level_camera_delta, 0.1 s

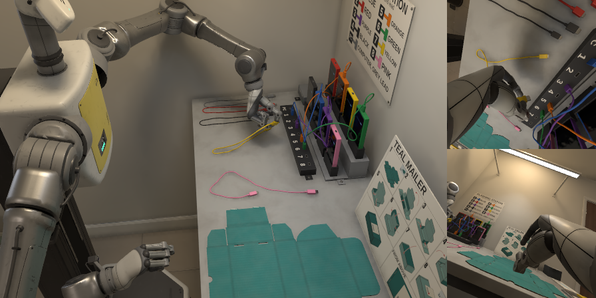R -175 927 663, 81 44 38, 47 -88 2, 9, tips 17 33 122, 18 68 124, 7 47 81, -11 44 71. L 145 919 1204, 74 55 -39, 60 -80 0, 2, tips 18 -38 121, 19 -64 122, 7 -48 68, -11 -46 60. Base. Camera 1025, -3 65 76, 100 4 0

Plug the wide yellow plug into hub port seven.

R500500500t500500500i500500500m500500500r500500500 L508499475475482503498t504469482i507529479m500499500r500500500 B500500500
